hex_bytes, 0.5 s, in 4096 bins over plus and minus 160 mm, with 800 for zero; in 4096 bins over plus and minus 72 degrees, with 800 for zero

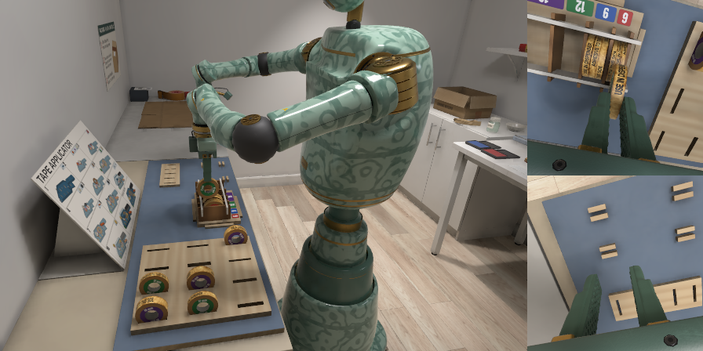R -201 426 1296, 1 100 1, 20 1 -98, 30. L -143 433 905, 0 100 -1, 22 -1 -98, 12. Base. Camera 602, 2 43 90, 100 -4 0

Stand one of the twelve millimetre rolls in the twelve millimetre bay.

800800800800800800BA28B9460890800800800EBC800800800
